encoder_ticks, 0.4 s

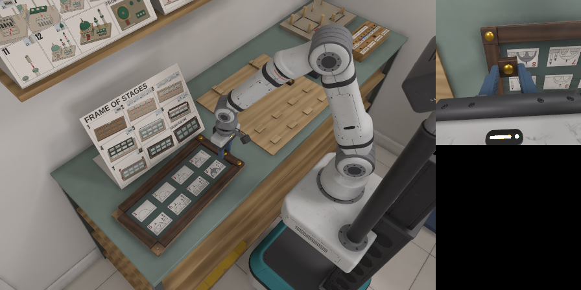R joints -28 20 124 -1 36 23, 434 195 103, 1 -1 -100, -11 99 -1, 31. Torso joints 490. Base. Camera -80 797 1129, 42 -46 -78, -72 -69 2
1729,2276,3458,2032,2456,2310,31,490,0,0,2048

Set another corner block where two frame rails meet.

1564,2339,3344,2050,2507,2465,19,490,0,0,2048
